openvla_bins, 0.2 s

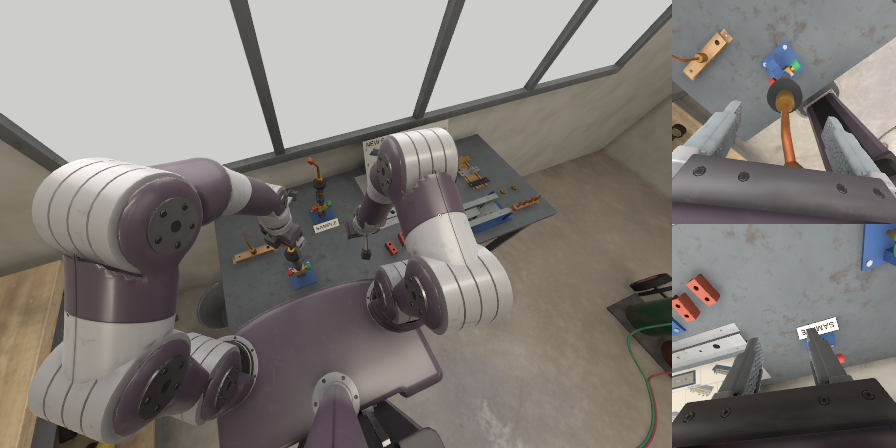R 73 32 799, -7 23 97, -98 19 -11, 51. L -139 63 667, 0 50 86, 88 41 -24, 94. Base. Camera 1725, 0 -50 -86

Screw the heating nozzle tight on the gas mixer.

128 128 128 128 128 128 139 128 128 128 128 127 127 146 128 128 128
